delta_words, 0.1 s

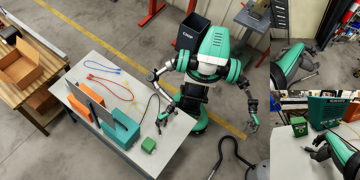R 209 1871 694, -2 81 -58, -99 -11 -12, 31, tips 15 24 124, 24 70 125, 6 69 125, -10 40 66, -21 39 59. L 868 1740 609, -58 57 -59, -71 0 70, 28, tips 15 -26 124, 24 -68 125, 6 -69 126, -10 -40 66, -21 -39 60. Base. Camera 1936, -1 87 49, 100 1 0

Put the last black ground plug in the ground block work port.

R left 7 down 26 near 25 tipaway 3 cw 2t499499500i500500500m500500500r500500500l500500500 L down 1 near 1 tipaway 0 close 1i500500500r500500500l500500499 B500500500
